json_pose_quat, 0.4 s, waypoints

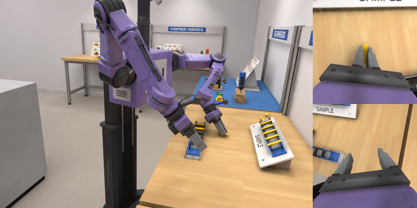R 488 -292 161, 49 41 -77, 64 -77 0, 75. L 450 152 24, 60 2 -80, 3 -100 0, 14. Base. Camera 775 -1033 537, -50 81 -30, 85 53 2
{"right": {"position": [0.488, -0.292, 0.161], "rotation": [0.118, -0.883, -0.320, -0.322], "gripper": 0.075}, "left": {"position": [0.450, 0.152, 0.024], "rotation": [0.005, -0.949, -0.012, -0.315], "gripper": 0.014}, "base": [0.000, 0.000, 0.000]}

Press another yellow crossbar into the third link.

{"right": {"position": [0.488, -0.292, 0.160]}, "left": {"position": [0.448, 0.151, 0.041], "rotation": [0.006, -0.949, -0.014, -0.315], "gripper": 0.000}}
